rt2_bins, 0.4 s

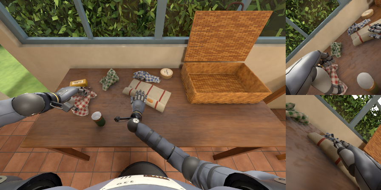R 534 37 15, 50 -6 -86, 86 -10 50, 30, tips 55 104 74, 27 144 97, 4 153 102, -18 145 98, -40 123 85. L 443 319 203, 17 -3 -98, -97 17 -18, 70, tips 15 -5 125, 21 -89 126, 4 -89 125, -13 -90 122, -27 -88 110. Base. Head 0 52. Camera 125 0 664, 62 0 -79, 0 -100 0

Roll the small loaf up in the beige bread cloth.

0 133 128 115 128 128 125 175 128 128 128 128 128 128 128 128 128 128 128 128 128 128 128 128 128 128 128 128 128 70 128 128 128 128 128 128 128 128 128 128 128 128 128 128 128 128 128 128 128 128
